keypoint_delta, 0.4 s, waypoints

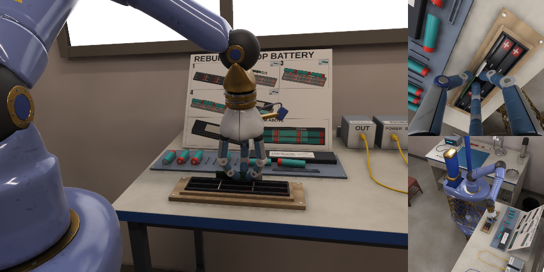R 69 279 602, 3 99 11, -21 11 -97, 15, tips 0 -16 147, 13 8 147, -13 8 147. Base. Camera 315, -2 31 95, 100 5 0

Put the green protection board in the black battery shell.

R491501509499502492497499483t500500500i500501500m500500500 B500500500
